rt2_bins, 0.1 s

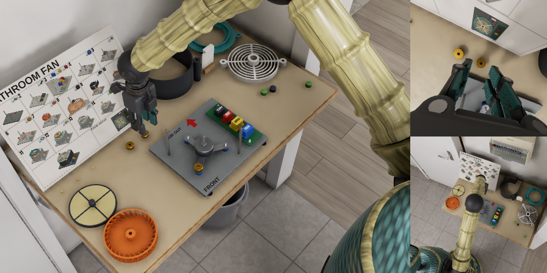R 813 -228 939, 0 1 -100, -12 -99 0, 37. Base. Camera 242 423 2008, 29 -52 -80, -87 -49 0

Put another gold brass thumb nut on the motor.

0 130 128 121 128 128 130 172 128 128 128
